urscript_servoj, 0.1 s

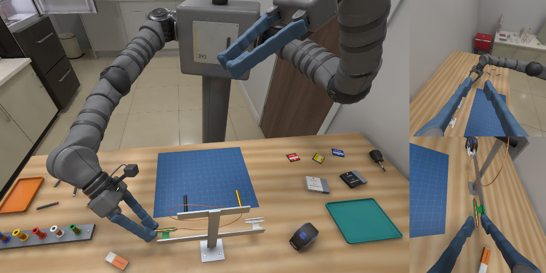R joints 74 11 -64 33 -100 79 -132, 761 -39 928, 17 68 -71, 83 29 48, 16. L joints 79 33 -28 98 -129 110 -44, 591 114 1316, 43 -71 -56, -88 -46 -10, 31. Camera 933 140 1462, -71 -15 -69, -22 98 1
servoj([1.2884, 0.1996, -1.1086, 0.5791, -1.7504, 1.3802, -2.3016]) # right
rq_move(222) # right
servoj([1.3710, 0.5778, -0.4843, 1.7099, -2.2507, 1.9203, -0.7604]) # left
rq_move(191) # left

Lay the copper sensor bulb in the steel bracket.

servoj([1.2936, 0.2223, -1.1098, 0.5980, -1.7490, 1.3945, -2.3026]) # right
